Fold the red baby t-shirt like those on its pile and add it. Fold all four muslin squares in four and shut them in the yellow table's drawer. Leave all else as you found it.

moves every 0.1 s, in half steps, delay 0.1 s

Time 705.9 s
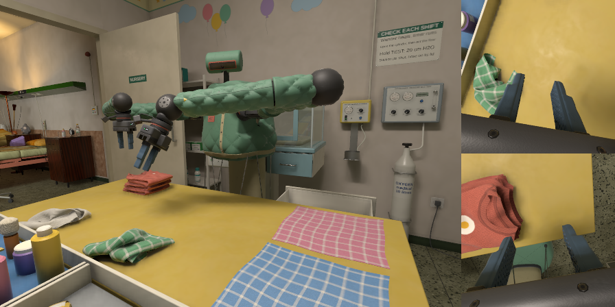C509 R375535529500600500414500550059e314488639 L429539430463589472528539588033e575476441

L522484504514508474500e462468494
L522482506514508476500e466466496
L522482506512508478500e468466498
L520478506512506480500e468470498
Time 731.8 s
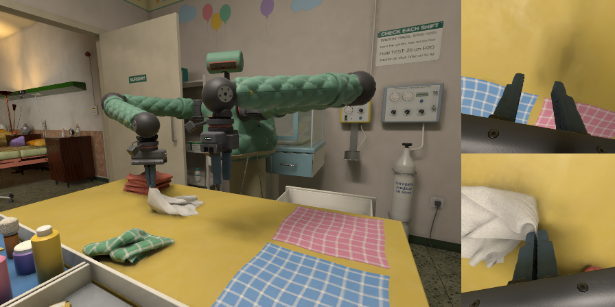C509 R428561451501600501400501500002e356479553 L493541398500600500550500586034e607477454

R468532494498464502500 L478500524
R470532494498464500500 L476502526
R472528494500464500500 L476500526
R474526496500464500500 L476498526
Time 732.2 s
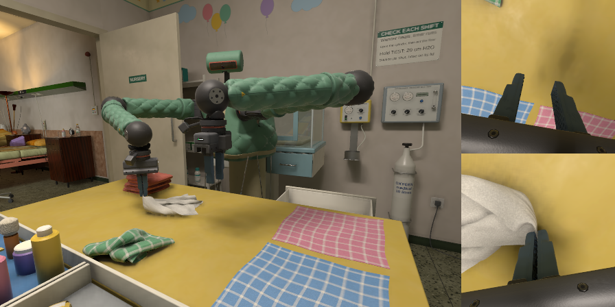C509 R421568449500600500403500475002e355484554 L488542402500600500550500586034e605476453

R480520498500468500500 L480498524
R484514500500476500500 L484498520
R490510500500482500500 L488496514
R494506500498486500500 L492496510
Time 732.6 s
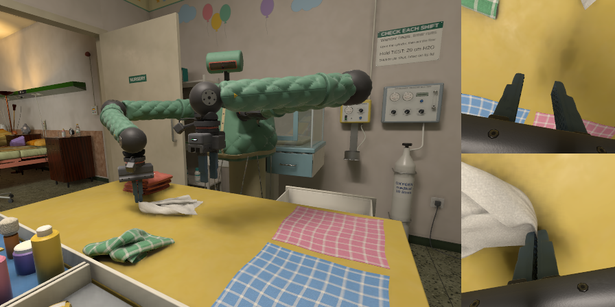C509 R417573448500600501411501455002e354488555 L484542406500600500550500586034e603476452

hold
hold
L500494504
hold
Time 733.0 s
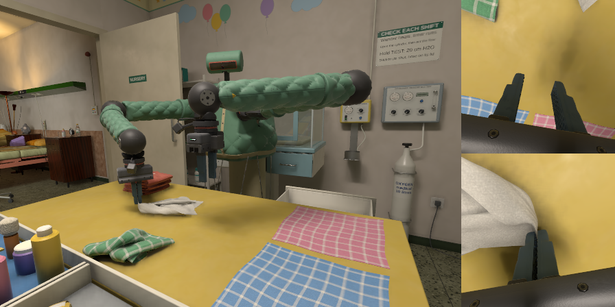C509 R417573448500600500413500451002e354489555 L483542407500600500550500586034e602476452

L500496504
hold
L498498508500496500500
L494496516500490500500
L488498528500480500497
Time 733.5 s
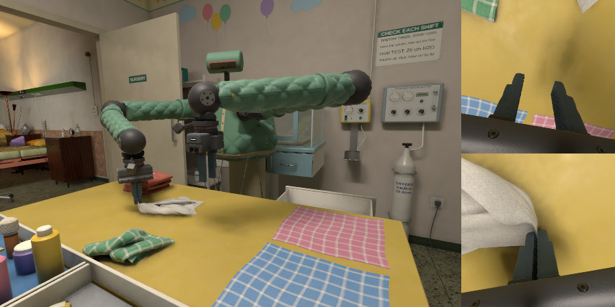C509 R416573448500600500413500451002e354489555 L483542408500600500549500587034e602476452

L482504538500472500500
L479510544500468500500e480496490
Re514504486 L477514546500464500500
L477516546500466500500
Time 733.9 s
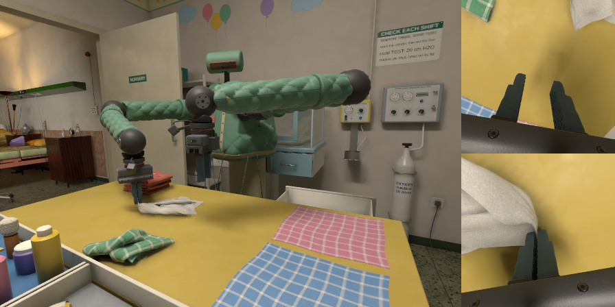C509 R417573448500600500413500451002e354489555 L480544415500600500530500595031e601476451

L477524546500466500500
L477530546500464500500
L477530544500464500500
L477534544500466500500
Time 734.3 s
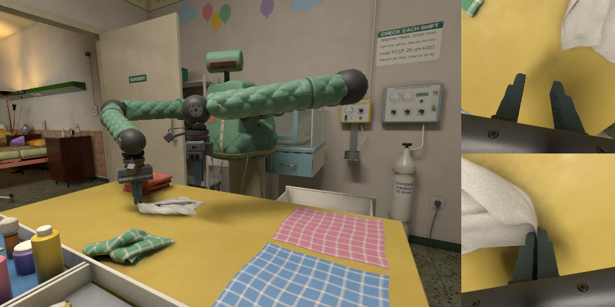C509 R416573448500600500413500451002e354488555 L475550424500600500504500600031e598476450

L476536542500466500500
L475542544500466500500
L475550544500466500500
L476552538500470500500
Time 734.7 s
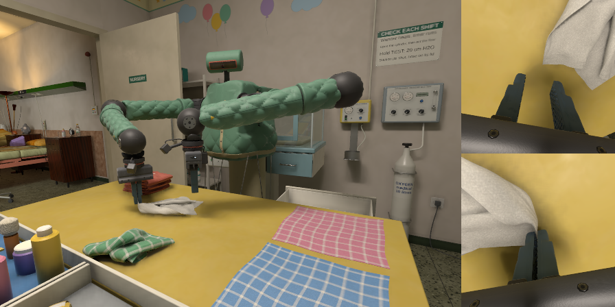C509 R416573448500600500413500451002e354488555 L470559433500600500479500598031e593478447

L480552532500476500500e460514484
L486540522500482500500
L490528516500488502500
L494514510500494500500
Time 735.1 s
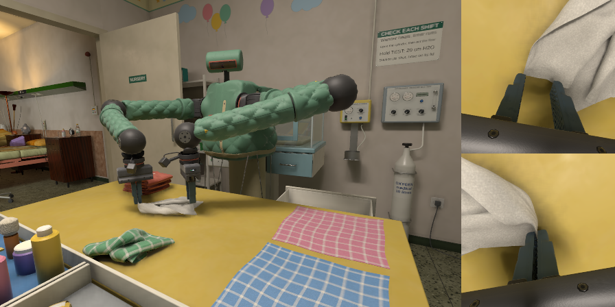C509 R416573448500600500413500451002e354487555 L466570438501600500463500593031e588481445

L498504506500498500500
hold
hold
hold
L498496502500492500500
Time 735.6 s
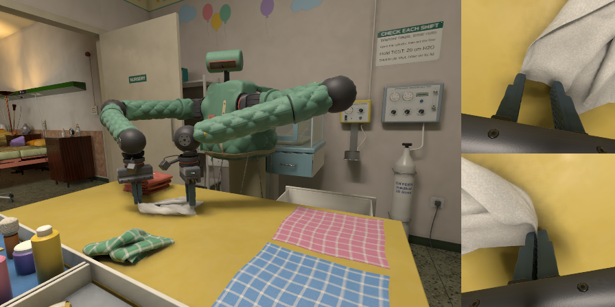C509 R417573448500600500413500451002e354488555 L465571439500600500462500592031e587482445

L496496500500484500500
L496500500500476500500
L494504498498470500500
L494510498498468502500
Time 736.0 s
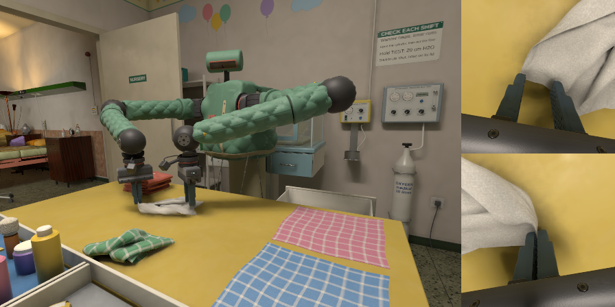C509 R416573448500600500413500451002e354488555 L465571438500600500452500588031e586482444

L494514500500468502500
L496520502500476500500
L496522502500482500500
L496518502500490500500e480508492
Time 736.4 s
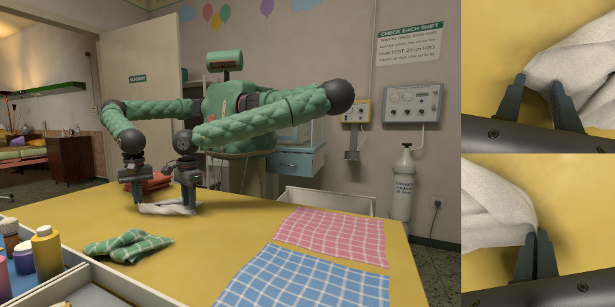C509 R417573448500600500413500451002e354488555 L464575438500600500435500576031e585484444

L498510502500494500500e482504492
L500504504e488504494
Le490506496
L500496502498500500497
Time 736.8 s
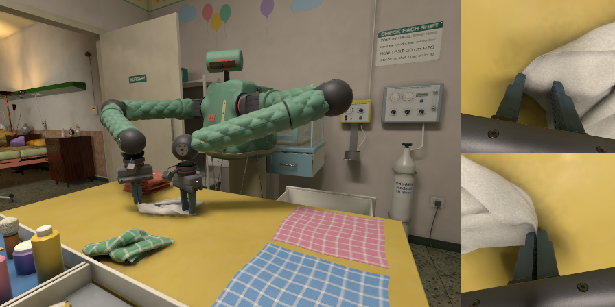C509 R417574448500600500413500451002e354487555 L463579438500600500431500572031e584485444

L500496502498500500496
hold
hold
hold
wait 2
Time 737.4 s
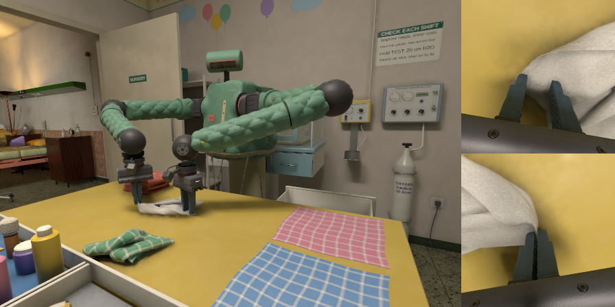C509 R416573448500600500413500451002e354487555 L463579438500600499431500572027e584484444

L500496500500500500503
hold
hold
L498496504500500500497
hold
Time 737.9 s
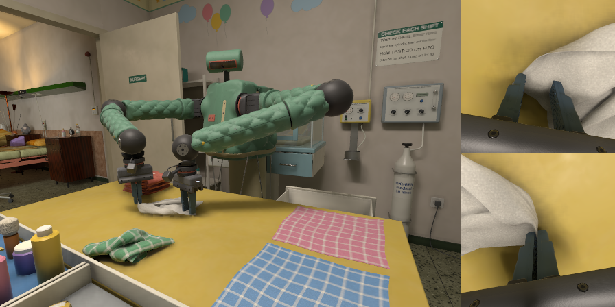C509 R417573448500600500413500451002e354487555 L463579437500600500431500572030e584485444

hold
hold
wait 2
L502498502
L500500502
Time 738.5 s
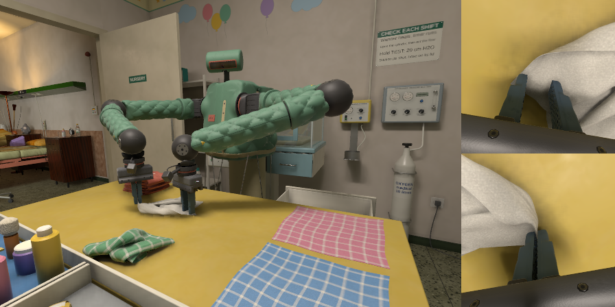C509 R417573448500600500413500451002e354487555 L463578438500600500431500572027e584485444

L500502502500500500503
L500502504
L500504504500500500496
hold
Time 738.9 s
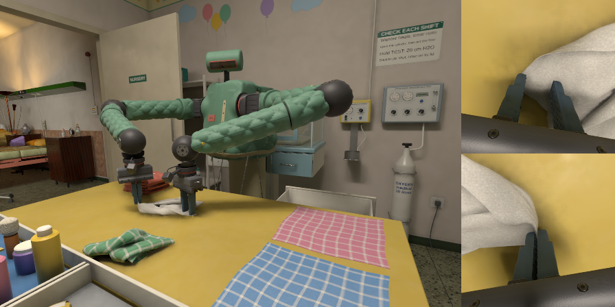C509 R417573448500600500413500451002e354487555 L463579438500600500431500572030e584485444

hold
R498498502
L502502502500500498493
hold
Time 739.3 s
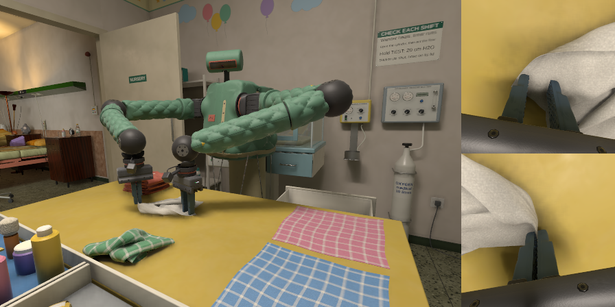C509 R416573448500600500413500451002e354488555 L463579438499600500431499572017e584485444

hold
L502502502498500500500
L502502502498500500495
hold
hold
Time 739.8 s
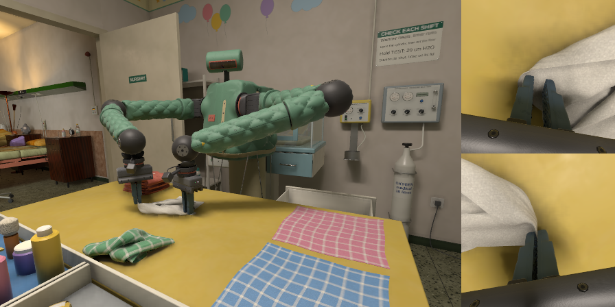C509 R416573448500600500413500451002e354488555 L463579438499600500431500572012e584485444

hold
L502504502500500500494
L502504502500500500494
L502502502500500498495
hold
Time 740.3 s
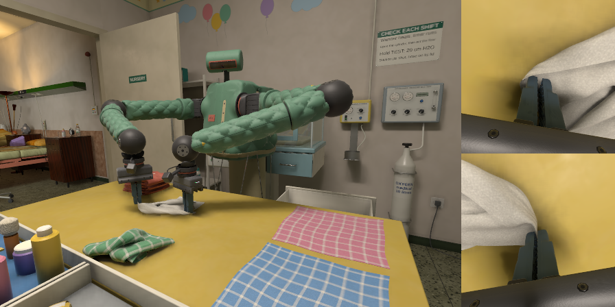C509 R416573448500600500413500451002e354488555 L463579437499600500431499572004e584485444

hold
L500504504498500500500
hold
L502502502
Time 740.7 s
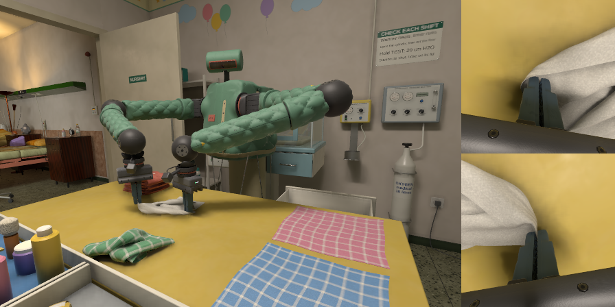C509 R416573448500600500413500451002e354488555 L463579438500600500431500572001e584485443

hold
hold
hold
R502484504500496500500 L502488500500506500500
R504472504500490500500 L504474498500512500500
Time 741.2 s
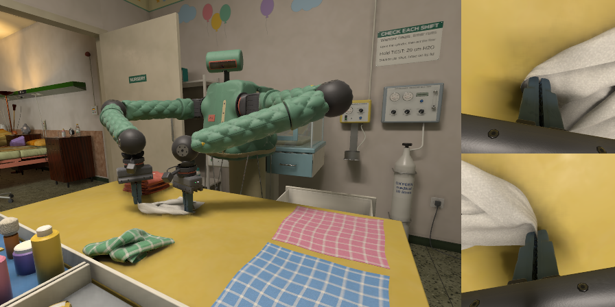C509 R416573448500600500413500451002e354488555 L463579437500600500431500572001e584485443

R506456506500486500500 L506452496500518498500
R510444510500484502500 L510436494500524498500
R512436512500482502500 L510428494500528500500
R514438514500480500500e508472494 L514430496500528500500e510480504
